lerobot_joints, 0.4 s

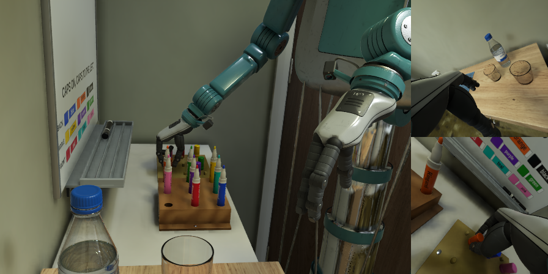R joints -16 31 -9 77 -9 -32 66, 292 -450 39, 0 0 -100, 83 -56 0, 6, tips 15 32 125, 15 62 126, 6 43 74. L joints 14 20 -27 107 0 -81 42, 458 201 255, 0 0 -100, -98 -20 0, 96, tips 15 12 123, 21 -106 124, 4 -106 125. Torso joints 522. Base. Camera 871 463 466, -59 -75 -30, -80 60 6
{"right_j1.pos": -16.0, "right_j2.pos": 31.3, "right_j3.pos": -9.4, "right_j4.pos": 76.9, "right_j5.pos": -9.3, "right_j6.pos": -32.2, "right_j7.pos": 66.1, "right_grip.pos": 7, "right_thumb_x.pos": 15.1, "right_thumb_y.pos": 31.6, "right_thumb_z.pos": 124.7, "right_index_x.pos": 15.3, "right_index_y.pos": 62.3, "right_index_z.pos": 125.6, "right_middle_x.pos": 6.4, "right_middle_y.pos": 43.4, "right_middle_z.pos": 74.2, "left_j1.pos": 13.9, "left_j2.pos": 19.8, "left_j3.pos": -26.9, "left_j4.pos": 106.9, "left_j5.pos": -0.4, "left_j6.pos": -80.5, "left_j7.pos": 41.7, "left_grip.pos": 100, "left_thumb_x.pos": 15.1, "left_thumb_y.pos": 12.0, "left_thumb_z.pos": 123.1, "left_index_x.pos": 21.2, "left_index_y.pos": -105.6, "left_index_z.pos": 124.3, "left_middle_x.pos": 4.1, "left_middle_y.pos": -106.2, "left_middle_z.pos": 125.3, "t1.pos": 522.4, "forward.pos": 0.0, "left.pos": 0.0, "turn_left.pos": 0.0}

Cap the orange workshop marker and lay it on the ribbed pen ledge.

{"right_j1.pos": -21.6, "right_j2.pos": 38.7, "right_j3.pos": -8.8, "right_j4.pos": 97.3, "right_j5.pos": -2.8, "right_j6.pos": -46.1, "right_j7.pos": 65.1, "right_grip.pos": 0, "right_thumb_x.pos": 16.1, "right_thumb_y.pos": 44.2, "right_thumb_z.pos": 120.7, "right_index_x.pos": 17.4, "right_index_y.pos": 50.2, "right_index_z.pos": 121.5, "right_middle_x.pos": 6.5, "right_middle_y.pos": 43.6, "right_middle_z.pos": 69.1, "left_j1.pos": 13.9, "left_j2.pos": 19.8, "left_j3.pos": -26.9, "left_j4.pos": 106.9, "left_j5.pos": -0.3, "left_j6.pos": -80.5, "left_j7.pos": 41.6, "left_grip.pos": 100, "left_thumb_x.pos": 15.1, "left_thumb_y.pos": 11.9, "left_thumb_z.pos": 123.1, "left_index_x.pos": 21.2, "left_index_y.pos": -105.6, "left_index_z.pos": 124.3, "left_middle_x.pos": 4.1, "left_middle_y.pos": -106.1, "left_middle_z.pos": 125.3, "t1.pos": 522.2, "forward.pos": -0.2, "left.pos": -0.1, "turn_left.pos": 0.0}
